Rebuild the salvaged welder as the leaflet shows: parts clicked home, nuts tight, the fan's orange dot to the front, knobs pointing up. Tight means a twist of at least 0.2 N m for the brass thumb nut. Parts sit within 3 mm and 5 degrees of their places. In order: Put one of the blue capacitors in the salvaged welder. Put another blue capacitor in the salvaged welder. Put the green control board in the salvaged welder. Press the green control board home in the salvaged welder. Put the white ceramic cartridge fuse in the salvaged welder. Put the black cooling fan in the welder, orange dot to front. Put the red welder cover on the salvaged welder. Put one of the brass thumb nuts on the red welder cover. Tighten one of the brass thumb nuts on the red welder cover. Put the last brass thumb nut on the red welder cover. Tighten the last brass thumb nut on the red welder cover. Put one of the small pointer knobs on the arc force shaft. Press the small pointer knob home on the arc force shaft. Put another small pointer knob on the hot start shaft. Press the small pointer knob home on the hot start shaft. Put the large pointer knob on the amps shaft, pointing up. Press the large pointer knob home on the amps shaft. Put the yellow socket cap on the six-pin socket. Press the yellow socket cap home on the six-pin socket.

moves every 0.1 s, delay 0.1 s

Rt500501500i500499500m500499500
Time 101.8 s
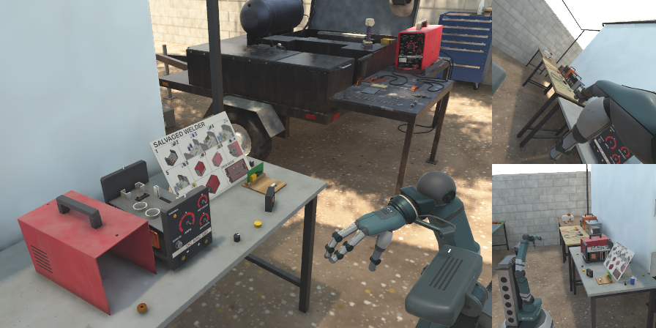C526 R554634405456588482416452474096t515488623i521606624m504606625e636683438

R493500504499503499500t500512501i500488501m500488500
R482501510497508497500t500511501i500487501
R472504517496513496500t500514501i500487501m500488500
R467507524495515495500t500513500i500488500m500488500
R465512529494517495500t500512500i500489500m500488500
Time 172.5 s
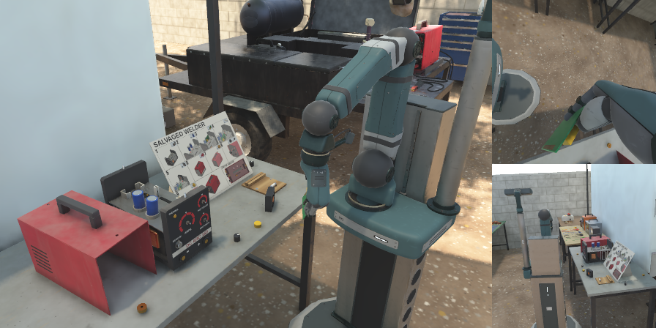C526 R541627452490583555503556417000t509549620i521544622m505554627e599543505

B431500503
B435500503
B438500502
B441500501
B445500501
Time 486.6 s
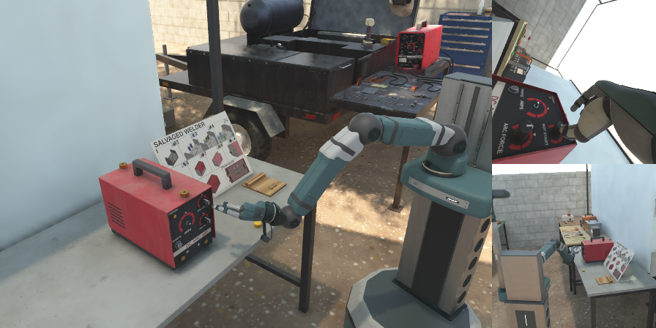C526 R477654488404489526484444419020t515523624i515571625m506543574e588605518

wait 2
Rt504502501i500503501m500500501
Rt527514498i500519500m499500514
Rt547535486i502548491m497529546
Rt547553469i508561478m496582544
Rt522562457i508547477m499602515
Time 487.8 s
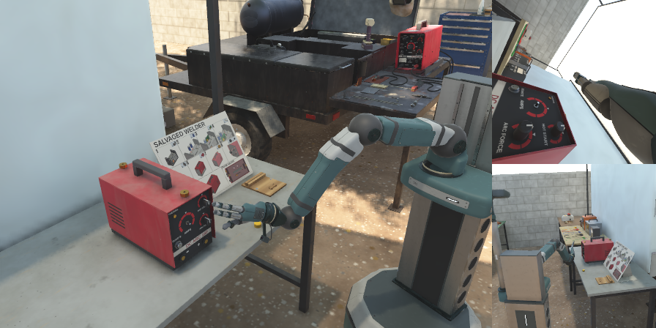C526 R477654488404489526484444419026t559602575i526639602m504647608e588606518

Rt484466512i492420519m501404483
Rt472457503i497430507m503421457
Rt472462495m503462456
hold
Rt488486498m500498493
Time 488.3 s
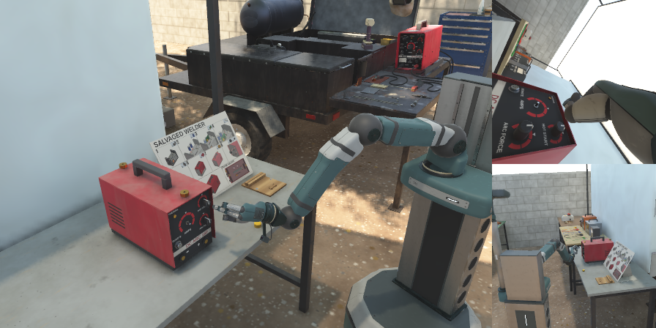C526 R477654488404489526484444419000t533558585i517553626m506545584e588606518

Rt495497497i500497499m500500495
R500500501t497497498
R498500502
R497500503i500499500
R496501504
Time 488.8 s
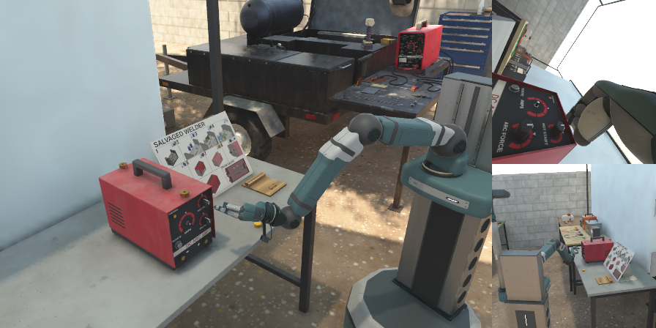C526 R476654488404489526484444419000t521545580i517548625m506544575e588606518

R495500504500501500500
R495500504
R496500503
R496500503
R495500503500501500500
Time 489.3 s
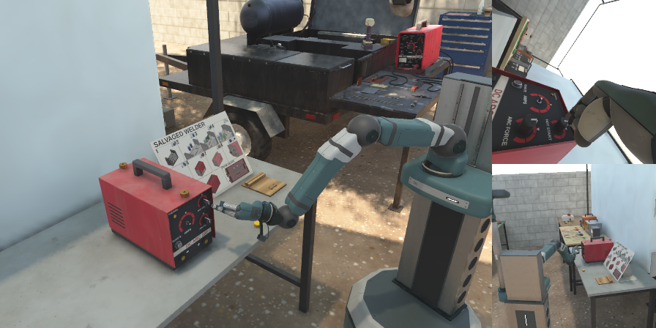C526 R474654490404489528483444419000t521544580i517548624m506544574e587607519

R495500504
R496500504
R496499503
R495500503500501500500
R494500505
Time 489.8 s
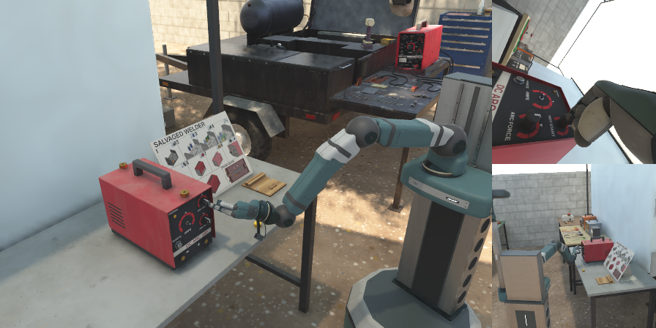C526 R472654492405489529482444419000t521544580i517547624m506544574e587608520

R493500506i500501500
R492501507
R490501508500501500500
R488500510500502500500
R487501511
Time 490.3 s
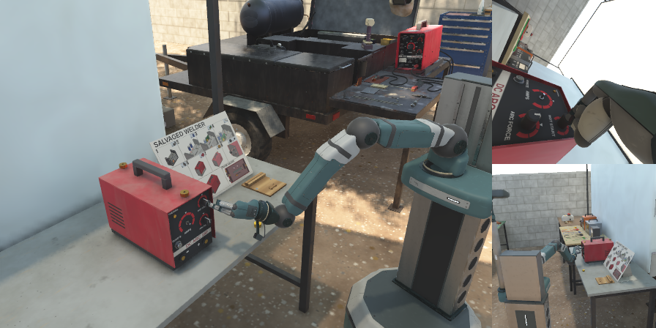C526 R471654492405488529482444419000t521544580i517546624m506544574e586609520

R498502501500500500500t500501500 B500500500
Ri500503501
R497501501i499503501
hold
hold
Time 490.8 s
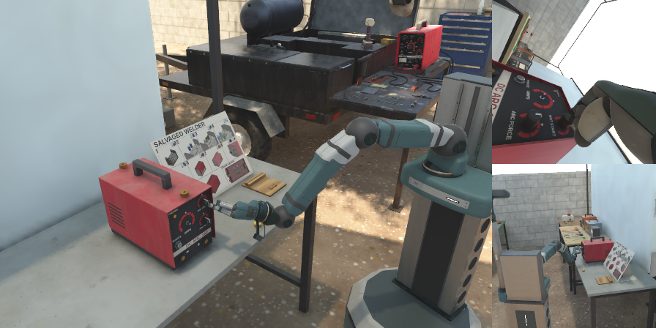C526 R472654492405488529482444419000t521544580i518547624m506544574e586609520

R497500502
R497499501
R500500499
R503500497500499500500
R508500494
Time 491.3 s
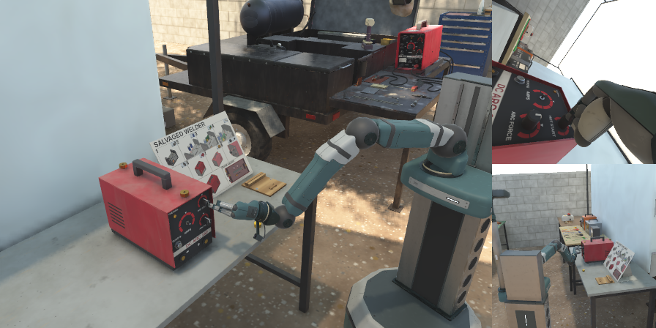C526 R472654492405488529482444419000t521544580i517548625m506544574e586609520

R513499491500498500500i500501500
R516500488500497500500i500499500
R516500487500497500500
R511500492
Ri500501500
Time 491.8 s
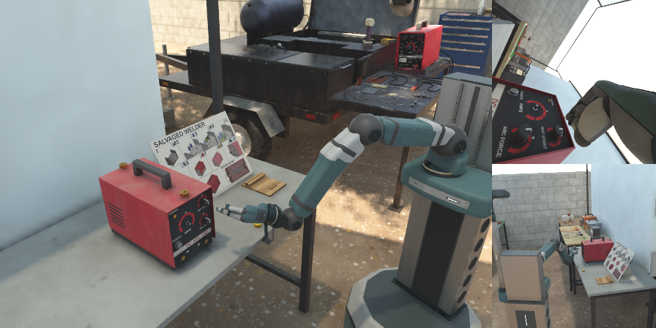C526 R478654486404488525485444418000t521544580i517547624m506544574e588606517

hold
hold
Rt500500502i500503501
Rt499498517i498517504
Rt497481538i497538504
Rt495458541i498549500
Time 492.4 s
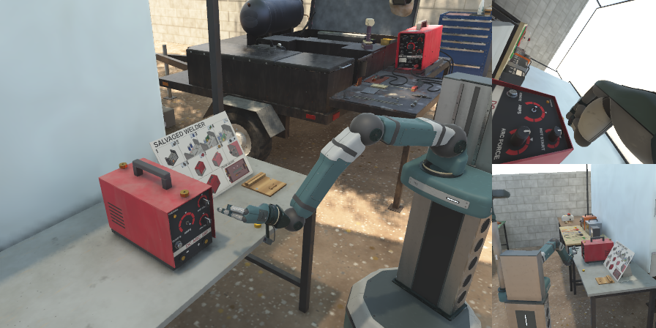C526 R479654486404488525486444418000t521544585i517553626m506544574e589605517

Rt495448525i500541495
Rt497461507i501523495
Rt499480499
Rt500492498
hold
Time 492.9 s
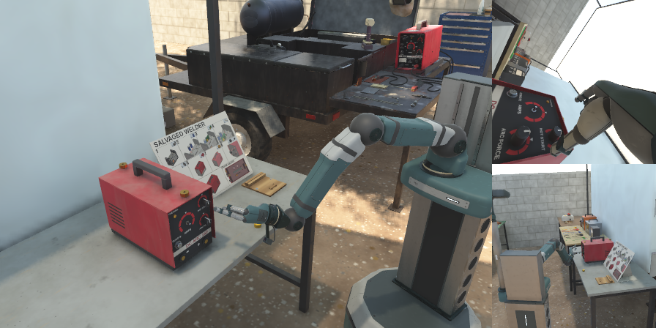C526 R479654486404488525486444418067t515491624i515602625m506544574e589605517

hold
hold
R515494493499497497500t500515502i500487501
R532487486498495495500
R545480480498493493500i500488500
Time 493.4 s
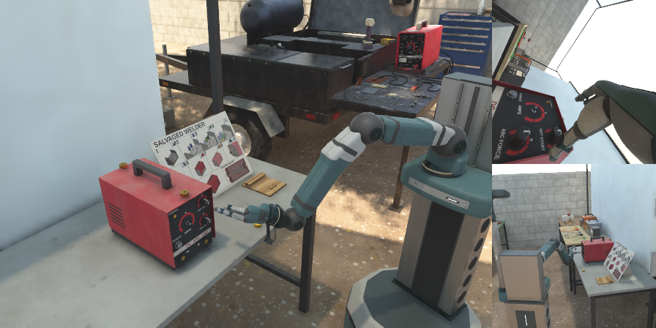C526 R481654485403490524486444418067t515490623i515601625m506544574e589602516

R550479478497492492500i500491499
R553478477497491491500t500503498i500496500
R554477477498491491500t500507499i500495500
R554477477498491491500t500502500i500495500m500500499
R554478477498491491500t499503500i499498500m500500499
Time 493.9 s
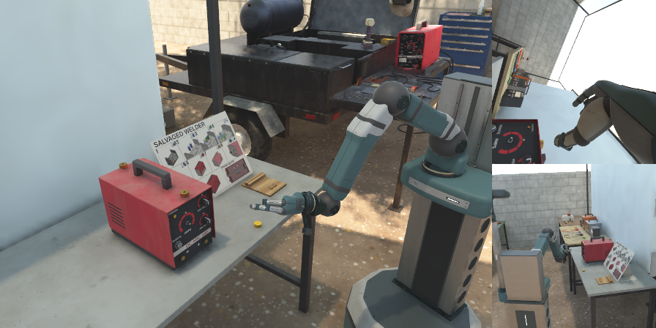C526 R507643473401505509489442419043t516506625i516585626m506544574e604578513

R554478476498490491500t500504500i500496500
R554477476498490491500t500511499i500491499m500500497
R554477476499490490500t500501500i500499500m500500501
R554478475499489490500i500504500
R555478475499489490500t500496500m500500502
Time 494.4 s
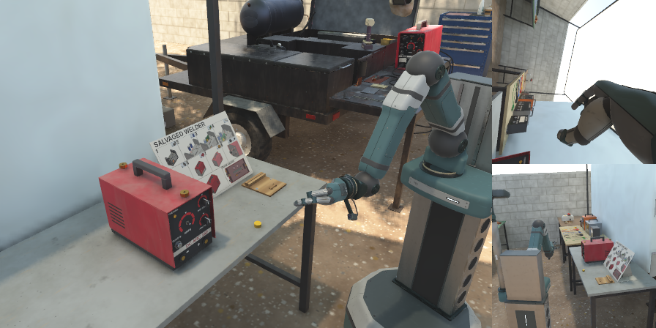C526 R536632460403522492494441419031t515514624i515576625m506544572e625558515

R554478475500489491500
R554477476500489491500
R554477475500489490500i500501500
R555477475501488490500
R554478475502488490500
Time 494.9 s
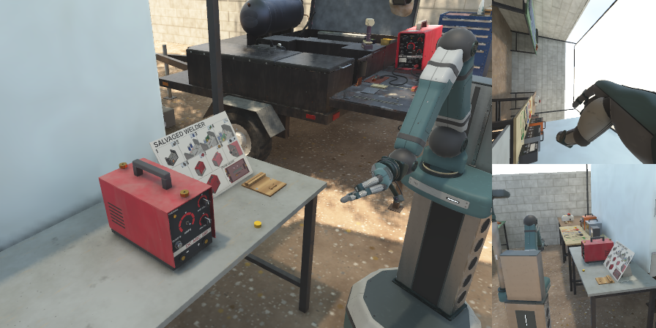C526 R561622448410536475499441419038t515510624i515583625m506544574e648546525

R553480476502488490500
R552482477502488490500
R552485478502489490500
R553488479503489490500
R553492481503489489500
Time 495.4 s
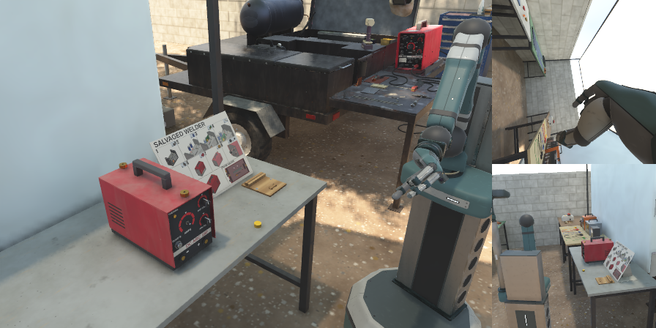C526 R589612436424552460506444418038t515510624i515583625m506544574e664542540

R555494482504489488500
R557496482505489488500
R560498482506488487500
R562498481507488487500
R562498481508488488500
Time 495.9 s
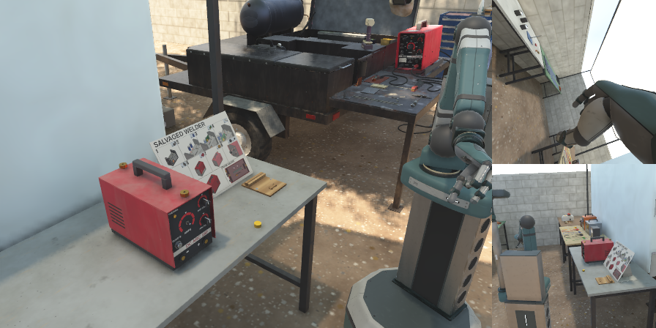C526 R617610427445568451511448415038t515510624i515583625m506544574e668542549

R562498481508489488500
R563499481509489489500
R563499480510489490500
R563499480510490490500
R560499482509492491500
